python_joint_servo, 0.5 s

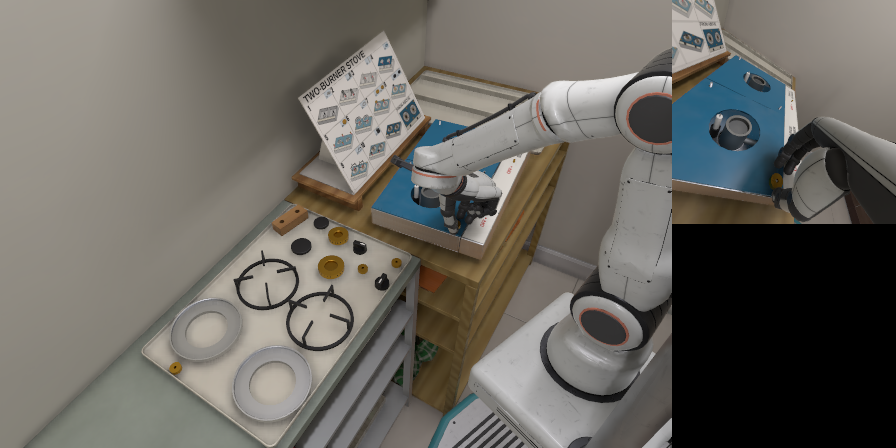R joints -9 2 133 -64 67 104, 462 -72 94, 0 -1 -100, 11 -99 1, 29, tips 15 41 176, 34 91 178, 9 91 178, -14 57 94, -31 55 85. Torso joints 494. Base. Camera -77 595 942, 60 -36 -71, -58 -81 -8
arm.servo_j([-0.161, 0.041, 2.314, -1.125, 1.177, 1.819])
arm.gripper.move(0.029)
arm.move_thumb(0.015, 0.041, 0.176)
arm.move_index(0.034, 0.091, 0.178)
arm.move_middle(0.009, 0.091, 0.178)
arm.move_ring(-0.014, 0.057, 0.094)
arm.move_little(-0.031, 0.055, 0.085)
torso.move(0.494)
base.move(0.000, 0.000, 0.000)

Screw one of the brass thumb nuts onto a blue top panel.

arm.servo_j([-0.065, 0.074, 2.272, -1.134, 1.120, 1.771])
arm.gripper.move(0.028)
arm.move_thumb(0.024, 0.042, 0.177)
arm.move_middle(0.009, 0.092, 0.178)
arm.move_little(-0.030, 0.056, 0.084)
